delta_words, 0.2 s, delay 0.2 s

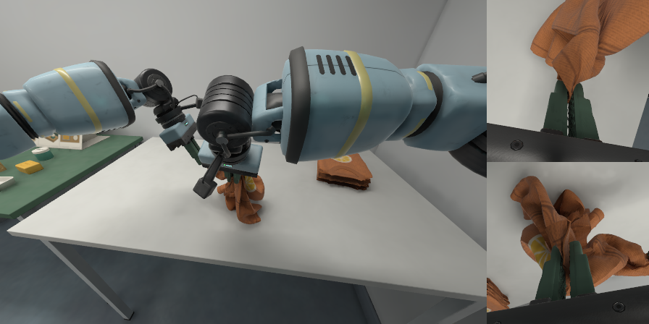R -24 240 321, -1 87 49, -98 -11 18, 6. L -124 242 412, 42 91 2, -4 4 -100, 4. Base. Head 0 31. Camera 1212, 0 52 85, 100 0 0

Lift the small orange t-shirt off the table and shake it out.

R right 23 up 71 away 2 ccw 3 tipleft 8 open 1 L left 12 up 73 near 11 tipaway 2 cw 3 tipright 7 close 1
